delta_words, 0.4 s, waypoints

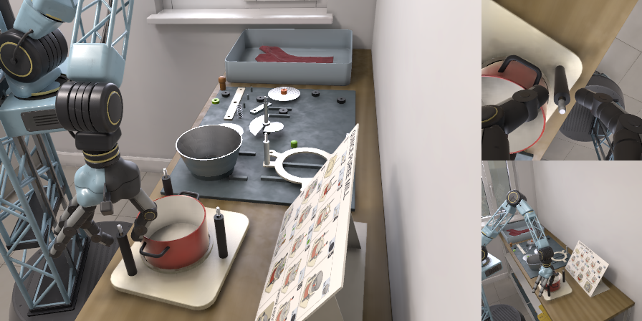R -274 587 633, -3 100 -2, -98 -4 -18, 33, tips 0 -29 175, 30 119 162, 0 27 178, -30 120 161. Base. Camera 711, -4 56 83, 100 7 0

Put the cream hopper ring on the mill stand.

R right 5 up 36 away 6 close 1t500501500i500505495m500499500r500505496 B500500500
